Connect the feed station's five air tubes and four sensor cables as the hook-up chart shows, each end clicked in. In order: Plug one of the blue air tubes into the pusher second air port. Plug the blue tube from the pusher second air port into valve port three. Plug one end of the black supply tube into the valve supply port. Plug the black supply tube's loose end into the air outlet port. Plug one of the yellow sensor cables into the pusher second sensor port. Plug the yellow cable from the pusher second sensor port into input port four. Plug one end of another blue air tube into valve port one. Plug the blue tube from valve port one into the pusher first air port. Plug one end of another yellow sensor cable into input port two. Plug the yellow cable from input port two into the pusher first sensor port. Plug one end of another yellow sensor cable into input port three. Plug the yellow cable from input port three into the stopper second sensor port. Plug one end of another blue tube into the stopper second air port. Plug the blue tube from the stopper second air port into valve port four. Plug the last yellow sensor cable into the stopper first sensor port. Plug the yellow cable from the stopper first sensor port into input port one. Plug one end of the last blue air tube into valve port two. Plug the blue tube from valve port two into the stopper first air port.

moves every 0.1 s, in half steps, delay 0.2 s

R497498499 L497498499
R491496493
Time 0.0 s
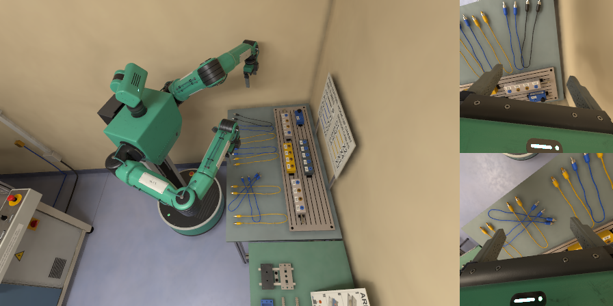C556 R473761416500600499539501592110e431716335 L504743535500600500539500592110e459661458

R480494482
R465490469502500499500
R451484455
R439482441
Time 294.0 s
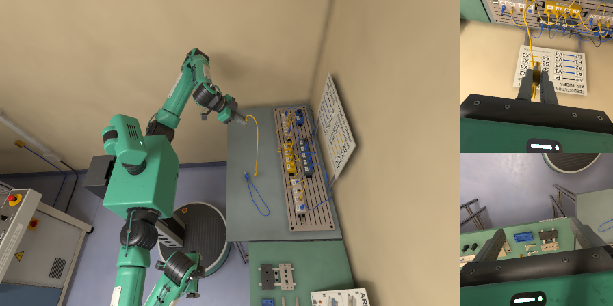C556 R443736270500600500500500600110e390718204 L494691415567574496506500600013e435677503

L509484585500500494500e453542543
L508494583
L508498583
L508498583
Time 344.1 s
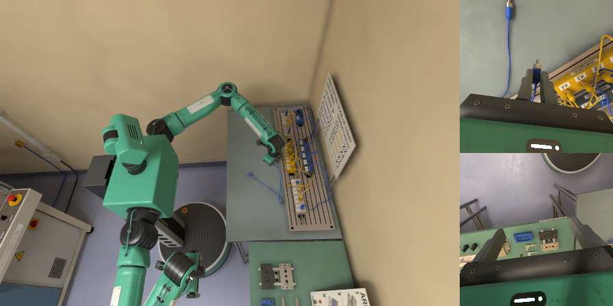C556 R443736270500600500500500600110e390718204 L526792417495600504568500573013e469717483

L560482508483476475500
L560482510485478474500
L560484508485478474500
L561484507485478474500
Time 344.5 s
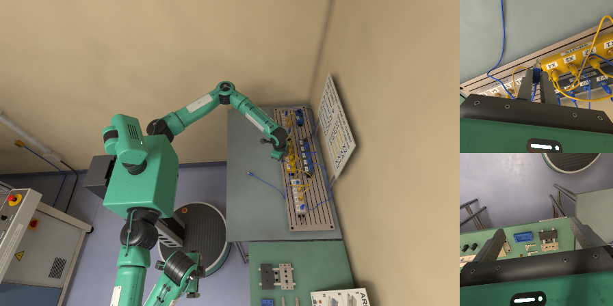C556 R443736270500600500500500600110e390718204 L539788418513599492555500584013e466717487

L563484511486478471500
L564490519488478470500e499508503
L565496527490478472500e502508499
L570508545491478473500e498520501
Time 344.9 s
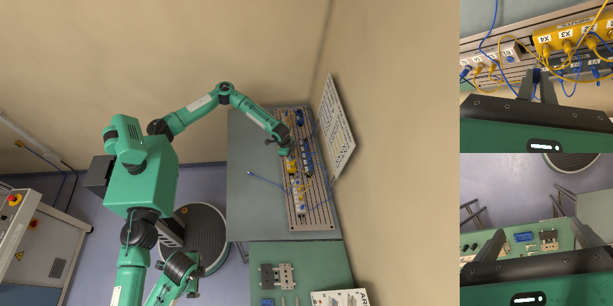C556 R443736270500600500500500600110e390718204 L553786420533593485540500592013e465720489

L575522560492480475500e498530501
L571532572495482476500e498532501
Re503496501 L563538569496484480500e502534495
L546544554498488486500e504536490
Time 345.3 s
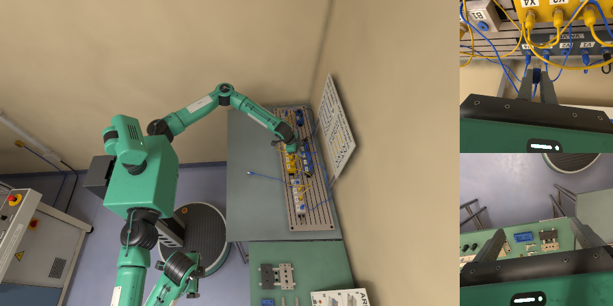C556 R443736270500600500500500600110e390719204 L568787428552584486525500597013e465723489

L531546539500492489500e507532486
L516542524500496494500
L507530512500498496500
L502514506
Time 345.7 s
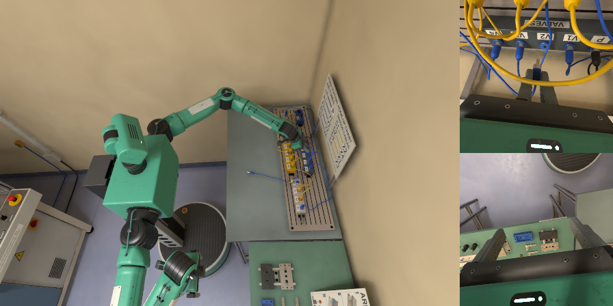C556 R443736270500600500500500600110e390718204 L579797440562577490516500599013e465730488

hold
hold
hold
hold
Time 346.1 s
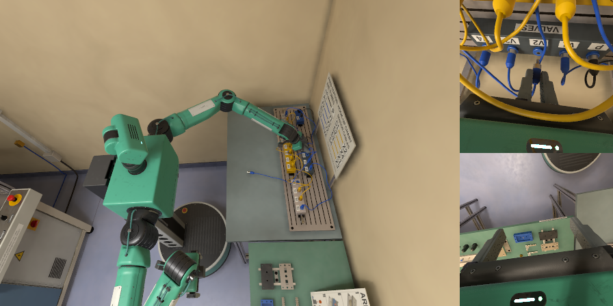C556 R443736270500600500500500600110e390718204 L581801442564576491515500599013e465732487

hold
hold
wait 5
L494502500498500496500
L492506501
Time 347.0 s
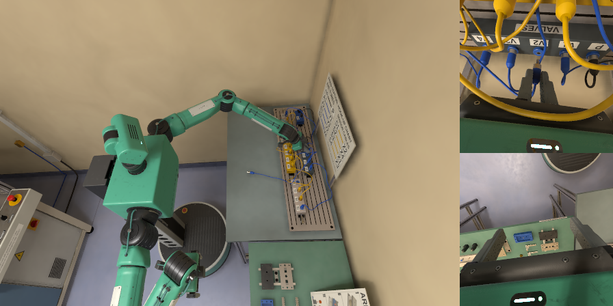C556 R443736270500600500500500600110e390718204 L581801442564576491515499599013e465732487

L492508501500500496500
L494506500
L494508500
L496508502
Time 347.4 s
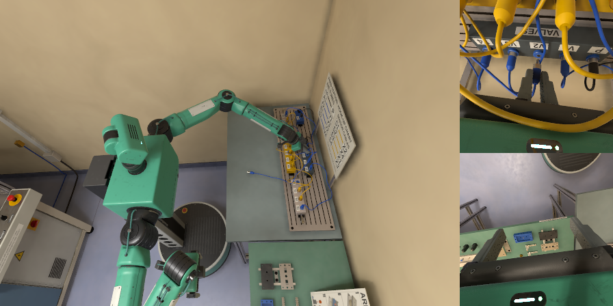C556 R443736270500600500500500600110e390718204 L580802442566575490515499599013e465733488

L499506503
L503502501
L503500501
L500502500
